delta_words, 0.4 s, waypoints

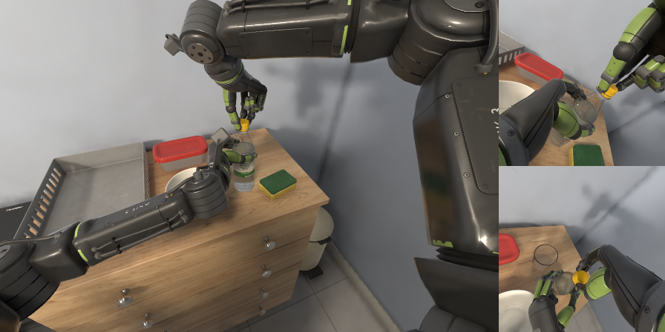R -20 245 466, 0 100 1, 55 -1 84, 22, tips 9 28 124, 22 62 125, 7 66 125, -10 42 56, -22 42 51. L -18 329 465, 66 33 67, 71 1 -70, 54, tips 16 -10 124, 25 -77 125, 8 -81 125, -10 -43 56, -22 -42 50. Camera 460, 0 64 77, 100 0 0

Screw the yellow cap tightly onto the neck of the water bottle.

R right 1 cw 9 close 14t517542479i498479491m499478489r500502499l501500501 L left 2 down 10 away 1 tipnear 1 close 15t496470494i497517497m499515497r500501501l500500500
